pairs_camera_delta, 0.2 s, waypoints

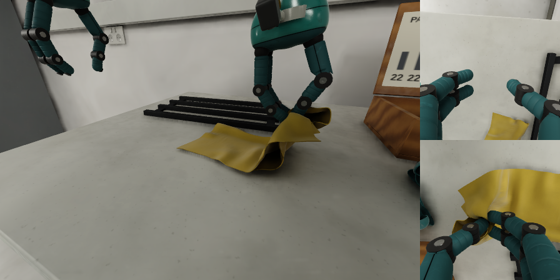R 117 -43 259, 18 93 33, -84 -3 55, 0, tips 0 -11 145, 12 4 147, -12 4 146. L -240 -141 322, 0 89 45, 42 -41 81, 44, tips 0 31 146, 12 -30 147, -12 -30 146. Base. Head 25 26. Camera 161, 0 -90 -44

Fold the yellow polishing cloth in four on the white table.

R: position x=-2 y=+0 z=+1 rotation rx=-0.1 ry=+0.0 rz=-0.1 thumb thumb_x=+0 thumb_y=+8 thumb_z=-3 index index_x=+0 index_y=-5 index_z=-2 middle middle_x=+0 middle_y=-5 middle_z=-2 | L: position x=-2 y=+1 z=+2 rotation rx=-0.4 ry=+0.5 rz=-0.9 grip=-1 thumb thumb_x=+0 thumb_y=+0 thumb_z=+0 index index_x=+0 index_y=+0 index_z=+0 middle middle_x=+0 middle_y=+0 middle_z=+0 | base forward=+5 left=+50 turn_left=+0.0 | head pan=+0.0 tilt=-0.1
